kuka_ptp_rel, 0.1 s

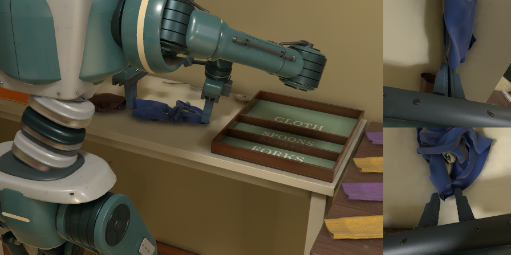R joints 57 48 -78 104 72 -73 -48, 425 -169 25, 1 20 -98, 98 20 5, 27. L joints 70 23 -95 99 71 -81 -15, 400 45 28, -1 0 -100, -100 6 1, 2. Torso joints 376. Base. Camera -886 -650 719, 82 33 -46, 38 -93 1

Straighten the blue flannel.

R: PTP_REL {A1 0.03, A2 -0.11, A3 -0.01, A4 -0.02, A5 -0.02, A6 -0.05, A7 0.08}
R: GRIP(24.9)
L: GRIP(0.0)
